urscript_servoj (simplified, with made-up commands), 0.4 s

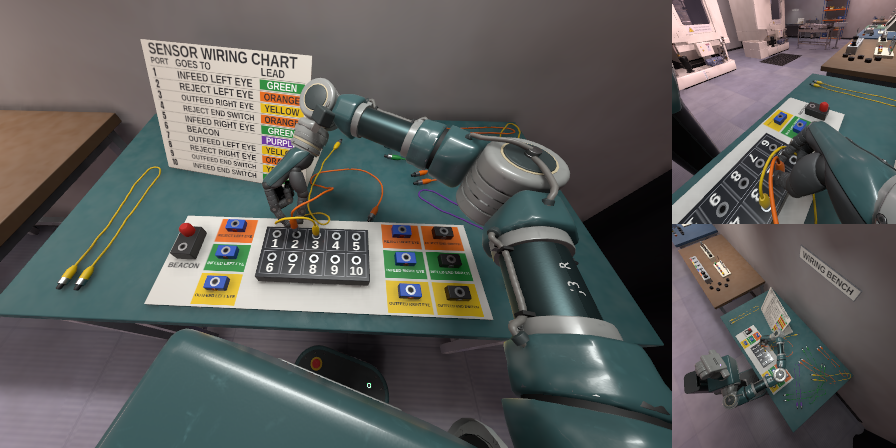R joints 87 -3 -89 72 136 -88 -35, 338 192 91, -50 -35 -79, -54 84 -3, 2, tips 14 34 124, 16 59 126, 7 45 63, -10 43 56, -22 42 51. Torso joints 620. Base. Head 19 56. Camera 121 23 468, 52 18 -83, 33 -94 0
servoj([1.5102, -0.0589, -1.5481, 1.2535, 2.3685, -1.5443, -0.6081])
rq_move(249)
set_thumb([0.014, 0.034, 0.124])
set_index([0.016, 0.059, 0.126])
set_middle([0.007, 0.045, 0.063])
set_ring([-0.010, 0.043, 0.056])
set_little([-0.022, 0.042, 0.051])
set_torso([0.620])
set_base([0.000, 0.000, 0.0000])
set_head([0.3339, 0.9841])

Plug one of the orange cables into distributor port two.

servoj([1.5017, -0.0602, -1.5521, 1.2517, 2.3608, -1.5410, -0.6127])
rq_move(255)
set_thumb([0.017, 0.048, 0.120])
set_index([0.018, 0.045, 0.121])
set_little([-0.021, 0.041, 0.051])
